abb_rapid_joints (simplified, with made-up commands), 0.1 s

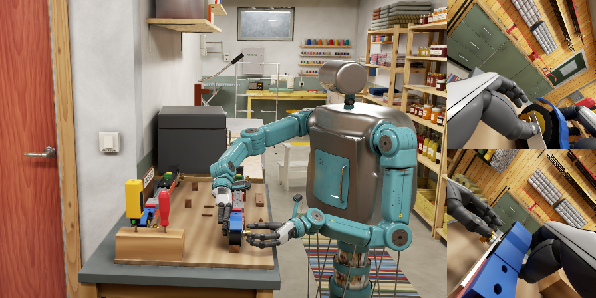R joints 87 -4 -93 41 114 -27 -34, 637 138 951, 16 30 -94, 45 82 34, 7, tips 16 32 124, 16 62 125, 7 45 62. L joints 8 11 -18 110 -44 -37 150, 574 192 953, 88 -48 0, -47 -87 17, 42, tips 18 -16 125, 24 -72 125, 7 -73 125. Torso joints 303. Base. Camera 1228 1351 1495, -42 -88 -21, -90 43 1
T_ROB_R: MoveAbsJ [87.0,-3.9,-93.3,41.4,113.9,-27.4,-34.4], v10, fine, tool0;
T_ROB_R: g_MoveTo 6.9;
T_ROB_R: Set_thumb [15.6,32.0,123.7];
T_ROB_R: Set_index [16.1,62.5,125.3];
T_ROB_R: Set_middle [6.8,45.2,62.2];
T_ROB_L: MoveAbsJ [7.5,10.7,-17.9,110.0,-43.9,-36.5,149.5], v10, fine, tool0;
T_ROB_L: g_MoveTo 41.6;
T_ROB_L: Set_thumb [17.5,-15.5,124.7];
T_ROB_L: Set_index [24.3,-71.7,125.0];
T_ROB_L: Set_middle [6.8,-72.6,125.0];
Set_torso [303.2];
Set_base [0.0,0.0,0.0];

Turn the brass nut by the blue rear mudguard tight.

T_ROB_R: MoveAbsJ [87.2,-3.9,-93.6,41.8,113.7,-27.2,-33.8], v30, fine, tool0;
T_ROB_R: g_MoveTo 0.0;
T_ROB_R: Set_thumb [19.4,50.7,117.0];
T_ROB_R: Set_index [19.2,43.2,117.9];
T_ROB_R: Set_middle [6.8,45.3,62.2];
T_ROB_L: MoveAbsJ [6.5,8.9,-17.6,108.6,-46.8,-34.8,150.8], v80, fine, tool0;
T_ROB_L: g_MoveTo 42.4;
T_ROB_L: Set_thumb [14.0,-16.6,124.7];
T_ROB_L: Set_index [24.2,-71.3,125.0];
Set_base [0.0,0.3,0.0];
